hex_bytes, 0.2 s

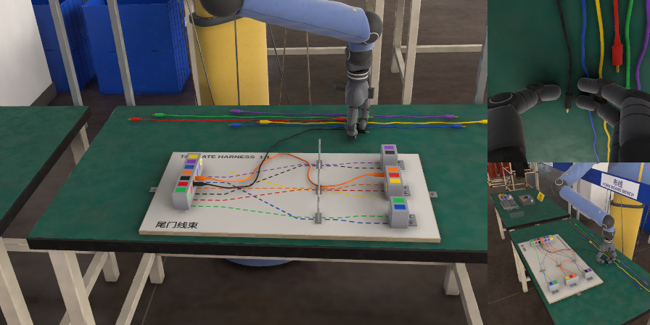R 293 880 1576, 0 100 0, 39 0 92, 24, tips 0 -24 158, 15 23 160, -15 23 160. Base. Camera 882, -3 52 85, 100 6 0

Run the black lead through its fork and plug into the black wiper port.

800800800800800800E518008397FE8007CB8088007BA7FF800800800
